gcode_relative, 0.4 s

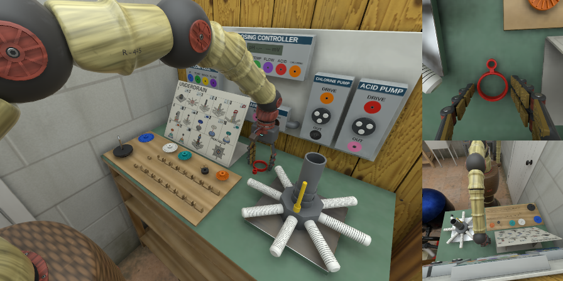R 766 -227 25, 1 -1 -100, 22 98 0, 72. Base. Camera 112 -348 571, 73 39 -56, 45 -89 -3

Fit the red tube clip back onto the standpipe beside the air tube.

G91 G1 X-0.5 Y0.5 Z-0.9
